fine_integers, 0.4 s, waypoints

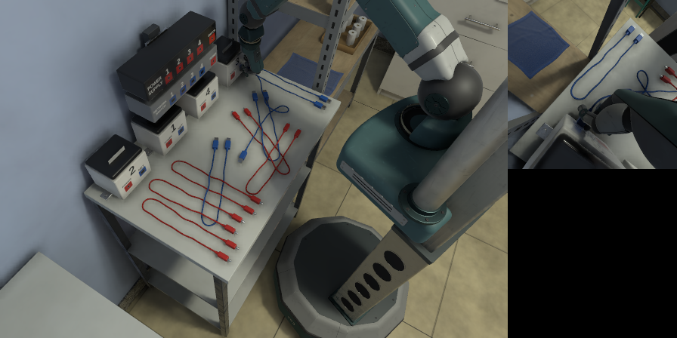R 651 75 36, 62 20 -76, -72 -25 -65, 0, tips 49 62 109, 20 48 121, 5 40 64. Base. Camera -109 656 841, 42 -38 -82, -61 -79 5
65052,7462,3554,-20486,14678,-5522,0,4850,6170,10920,1979,4770,12117,520,4019,6365,0,0,0

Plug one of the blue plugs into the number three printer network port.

64729,7383,3561,-20515,14602,-5524,0,3734,6046,11319,2017,4471,12001,520,3981,6404,5,0,1
